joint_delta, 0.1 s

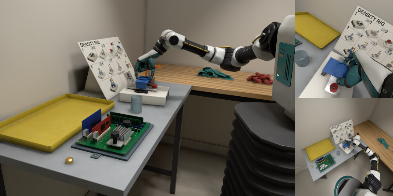R joints 20 66 104 68 -70 25, 513 -460 112, 2 24 -97, 99 -12 -1, 34, tips 15 13 124, 15 80 126, 6 45 63, -10 43 56, -22 42 51. Torso joints 253. Base. Camera 426 657 396, 6 -94 -33, -100 -7 4

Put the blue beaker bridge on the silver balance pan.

R498493497496501497485t502517497i502482497r500500500l500500500 B500500500
